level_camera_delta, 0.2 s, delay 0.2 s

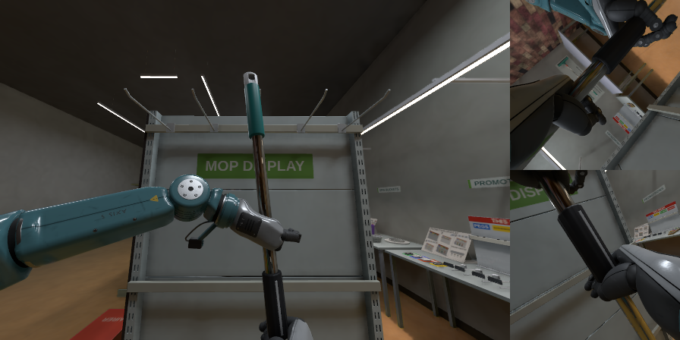R 21 249 377, -49 26 83, 79 -26 55, 0, tips 13 55 117, 20 42 120, 5 38 117. L 69 78 398, 61 18 77, -72 -29 64, 0, tips 12 -50 117, 19 -35 119, 5 -54 123. Base. Head 0 -10. Camera 610, 0 -17 99, 100 0 0

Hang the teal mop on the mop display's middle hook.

R498496510501512501500t511536471i498477483m500496498 L499500508502500503500t511465472i497520484m500517491 B500500500
